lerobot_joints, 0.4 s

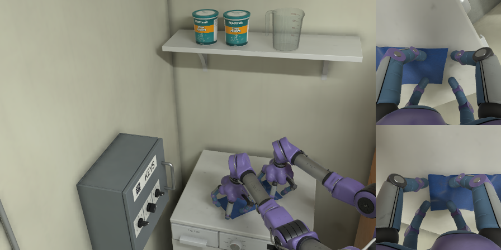R joints 52 -14 44 136 103 114, 794 -106 876, 21 -3 -98, 71 69 13, 66, tips 0 -44 178, 45 0 178, 0 42 178, -43 0 178. L joints 53 -12 44 21 -103 -2, 799 125 877, 21 4 -98, -72 68 -13, 81, tips 0 51 179, 50 0 178, 0 -50 178, -50 0 179. Camera -308 838 2087, 77 -37 -51, -46 -88 -6
{"right_j1.pos": 52.3, "right_j2.pos": -13.6, "right_j3.pos": 43.9, "right_j4.pos": 135.6, "right_j5.pos": 103.3, "right_j6.pos": 114.1, "right_grip.pos": 34, "right_thumb_x.pos": 0.0, "right_thumb_y.pos": -43.6, "right_thumb_z.pos": 178.3, "right_index_x.pos": 44.9, "right_index_y.pos": 0.1, "right_index_z.pos": 177.9, "right_middle_x.pos": -0.2, "right_middle_y.pos": 42.3, "right_middle_z.pos": 177.8, "right_ring_x.pos": -43.0, "right_ring_y.pos": -0.2, "right_ring_z.pos": 177.8, "left_j1.pos": 52.6, "left_j2.pos": -12.1, "left_j3.pos": 43.9, "left_j4.pos": 20.9, "left_j5.pos": -103.1, "left_j6.pos": -2.1, "left_grip.pos": 42, "left_thumb_x.pos": 0.0, "left_thumb_y.pos": 51.0, "left_thumb_z.pos": 179.3, "left_index_x.pos": 49.8, "left_index_y.pos": 0.2, "left_index_z.pos": 178.3, "left_middle_x.pos": -0.1, "left_middle_y.pos": -50.1, "left_middle_z.pos": 178.3, "left_ring_x.pos": -50.1, "left_ring_y.pos": 0.0, "left_ring_z.pos": 178.5}

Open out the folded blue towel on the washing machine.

{"right_j1.pos": 51.9, "right_j2.pos": -13.8, "right_j3.pos": 44.5, "right_j4.pos": 135.2, "right_j5.pos": 103.4, "right_j6.pos": 114.1, "right_grip.pos": 32, "right_thumb_x.pos": 0.0, "right_thumb_y.pos": -42.2, "right_thumb_z.pos": 178.8, "right_index_x.pos": 42.3, "right_index_y.pos": 0.0, "right_index_z.pos": 178.5, "right_middle_x.pos": -0.2, "right_middle_y.pos": 41.6, "right_middle_z.pos": 178.7, "right_ring_x.pos": -42.1, "right_ring_y.pos": -0.2, "right_ring_z.pos": 178.4, "left_j1.pos": 52.3, "left_j2.pos": -12.2, "left_j3.pos": 44.3, "left_j4.pos": 20.8, "left_j5.pos": -103.3, "left_j6.pos": -2.1, "left_grip.pos": 38, "left_thumb_x.pos": 0.0, "left_thumb_y.pos": 47.5, "left_thumb_z.pos": 178.7, "left_index_x.pos": 47.8, "left_index_y.pos": 0.2, "left_index_z.pos": 178.8, "left_middle_x.pos": -0.1, "left_middle_y.pos": -47.6, "left_middle_z.pos": 178.8, "left_ring_x.pos": -47.2, "left_ring_y.pos": 0.0, "left_ring_z.pos": 179.0}
